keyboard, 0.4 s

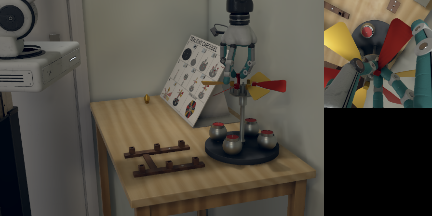R 223 337 1347, 0 100 0, 98 0 -21, 11, tips 0 -12 147, 89 -29 145, 7 10 146, -9 13 146, -89 -29 145. Base. Camera 1357, -1 31 95, 100 3 0

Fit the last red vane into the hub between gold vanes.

> f12 x11
